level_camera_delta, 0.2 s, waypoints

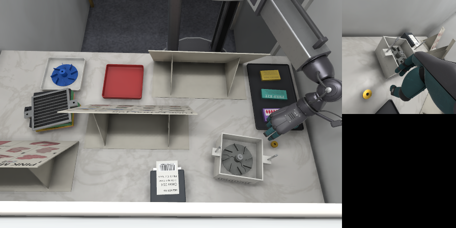R 393 776 265, 0 100 0, -89 0 -46, 34, tips 15 23 122, 23 72 123, 6 72 123, -9 31 76, -18 32 67. Base. Camera 902, 2 92 40, 100 -3 0

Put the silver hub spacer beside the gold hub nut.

R455490477500503500499t500500500i500500500m500500500r500500501l500500504 B500500500
